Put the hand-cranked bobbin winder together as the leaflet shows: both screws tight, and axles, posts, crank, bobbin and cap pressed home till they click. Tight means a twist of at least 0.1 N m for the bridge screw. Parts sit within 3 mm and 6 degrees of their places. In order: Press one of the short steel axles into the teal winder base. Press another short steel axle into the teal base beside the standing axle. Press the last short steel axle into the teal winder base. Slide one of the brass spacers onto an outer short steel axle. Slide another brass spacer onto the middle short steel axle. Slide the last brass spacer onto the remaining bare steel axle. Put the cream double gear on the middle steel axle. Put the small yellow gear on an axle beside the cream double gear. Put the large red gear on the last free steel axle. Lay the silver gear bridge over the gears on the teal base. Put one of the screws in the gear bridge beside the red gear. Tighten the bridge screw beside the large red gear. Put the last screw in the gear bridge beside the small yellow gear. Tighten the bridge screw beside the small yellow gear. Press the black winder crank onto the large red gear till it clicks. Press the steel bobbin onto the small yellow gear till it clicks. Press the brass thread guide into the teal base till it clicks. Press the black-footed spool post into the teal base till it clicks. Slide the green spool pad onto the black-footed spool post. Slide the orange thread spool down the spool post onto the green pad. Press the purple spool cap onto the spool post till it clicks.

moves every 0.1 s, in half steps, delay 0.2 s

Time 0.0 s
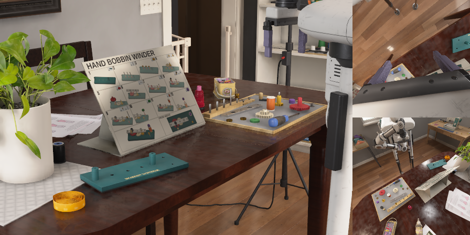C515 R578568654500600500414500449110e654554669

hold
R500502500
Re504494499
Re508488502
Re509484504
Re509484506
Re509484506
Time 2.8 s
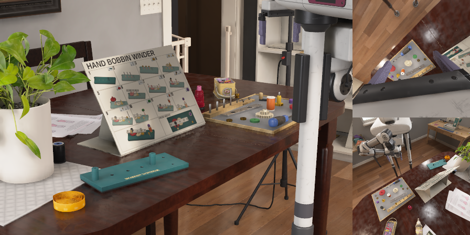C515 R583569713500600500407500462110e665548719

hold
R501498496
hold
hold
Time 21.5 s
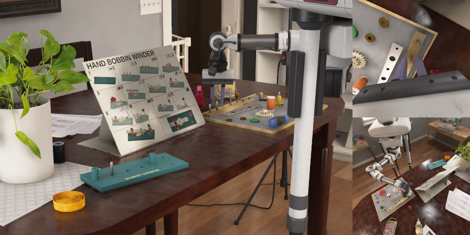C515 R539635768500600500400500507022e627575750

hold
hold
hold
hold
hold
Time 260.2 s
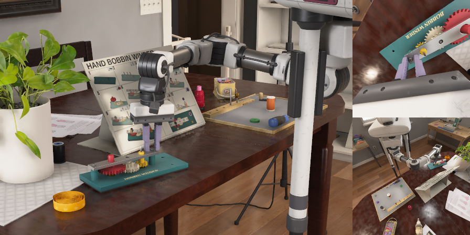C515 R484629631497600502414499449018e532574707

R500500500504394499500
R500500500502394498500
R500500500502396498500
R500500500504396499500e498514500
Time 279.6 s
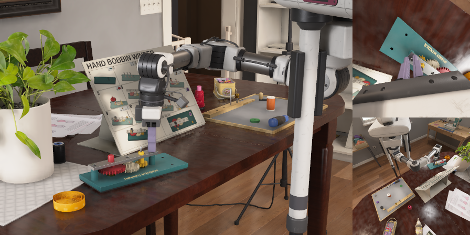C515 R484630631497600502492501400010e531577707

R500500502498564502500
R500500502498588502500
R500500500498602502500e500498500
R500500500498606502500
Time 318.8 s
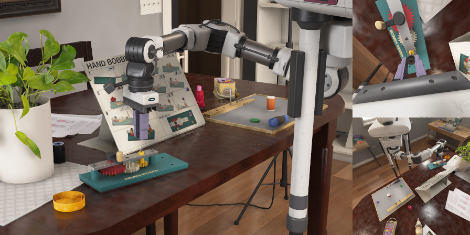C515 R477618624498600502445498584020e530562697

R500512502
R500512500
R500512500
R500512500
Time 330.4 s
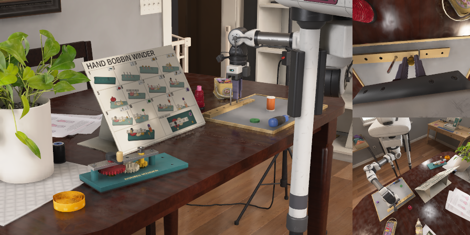C515 R559633794500600500549500587017e637576747

R496404487500496498500e491460496
R485414464500490498500e493464495
R476438438500482500500e497466493
R468464414498474500500e504476493
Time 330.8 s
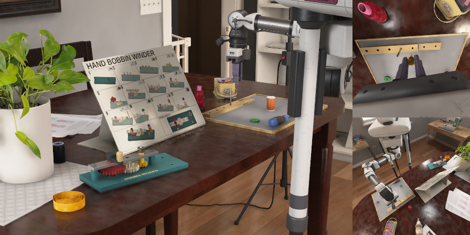C515 R558614790500600501545499589017e636568746

R465484399498470500500e503492496
R462496394500470500500
R460498394500468500500
R460498394498468500500
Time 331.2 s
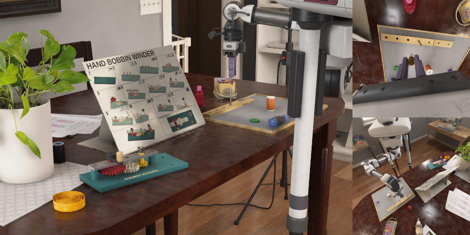C515 R551609770500600501526499597017e636564745

R460496394498468500500
R460496394498470500500
R460496394500470500500
R462498394500468500500
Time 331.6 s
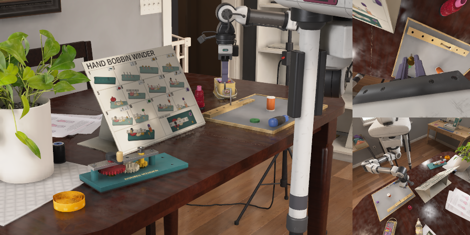C515 R542608747500600501502499600017e631562746

R462498394500468500500
R460498394498468500500
R460500394498468500500
R462500394500470500500
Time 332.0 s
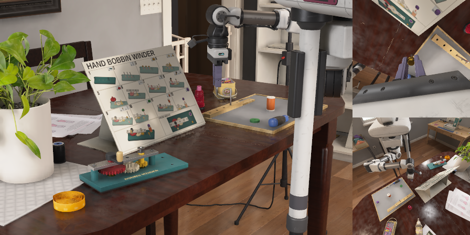C515 R533607724500600501479499598017e619560747

R462500394500470500500
R460500396500468500500
R460500396498468500500
R462500394498470502500
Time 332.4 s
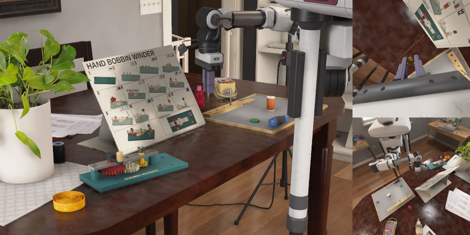C515 R525607702500600502456498590017e601557747

R462500394500470502500e401496476
R462500394500468500500
R460500394500468500500
R460500394500468502500
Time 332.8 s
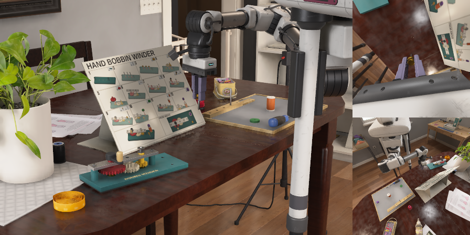C515 R517608679500600502437499577017e580555741

R462500394500470502500
R462506396500470500500
R461512398500470500500
R463528401500470502500
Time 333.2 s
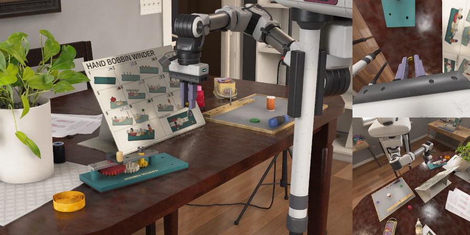C515 R508608656500600502420498561017e559553729

R466544407500472502500
R470556416498476500500
R475562432498480500500
R484560460500486502500
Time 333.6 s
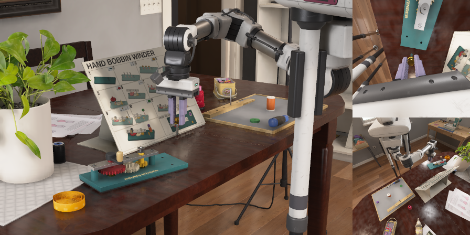C515 R500617636500600502410499543017e542557715

R493550484
R498528498
hold
hold
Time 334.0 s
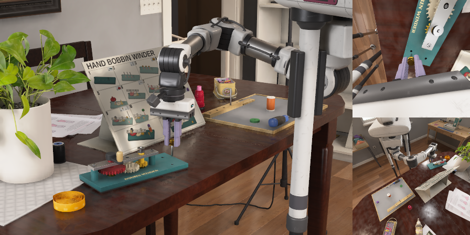C515 R498627630499600502407498537017e537562711

hold
R500502500
R500508500
R500512500
R500512500
R500510498
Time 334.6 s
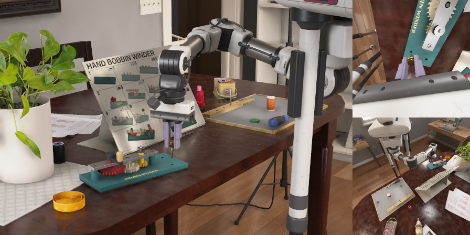C515 R498628630499600502407498537017e537563711

R500510498
R500512500
R500512500
R500512500
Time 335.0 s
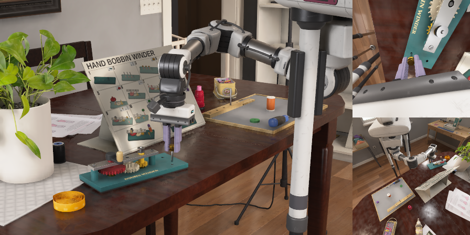C515 R498631630499600502407498537017e536564711

R500510500
R500510500
hold
hold
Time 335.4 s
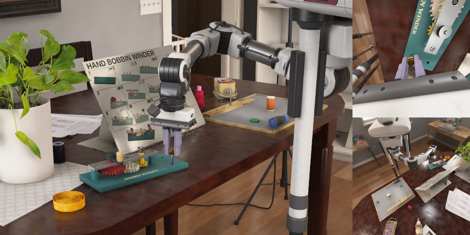C515 R498633630499600502407498537017e536565711

R500500500
hold
R500502500
R500508500
R500514500
R500516500
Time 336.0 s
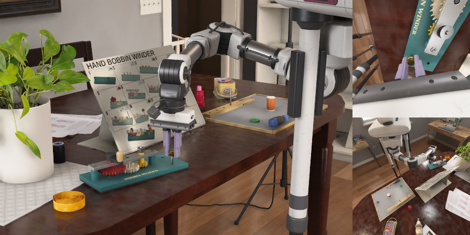C515 R498634630499600502407498537017e536565711

R500522500
R498522500
hold
hold
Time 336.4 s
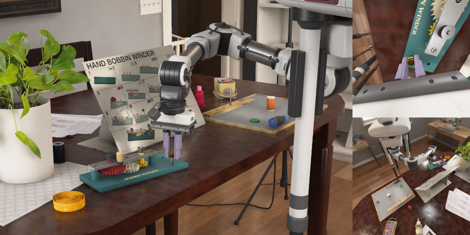C515 R498635630498600502407497537017e536566711

hold
R500508500
R500502500498500500511
hold
R500500500500500500500
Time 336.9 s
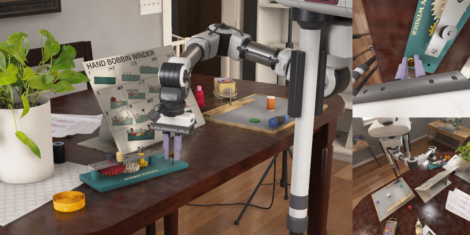C515 R498636630498600502407498537017e536566711

hold
hold
hold
hold
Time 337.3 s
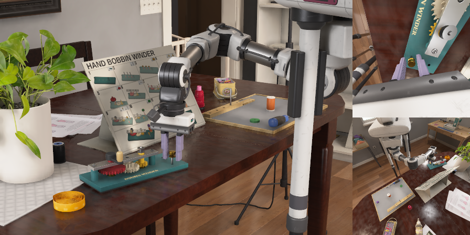C515 R498636630498600502407498537028e536566711

hold
R500474500
R503448507500502500492
R510436531500508500500
R520436555500516500500
R527444577500522498500
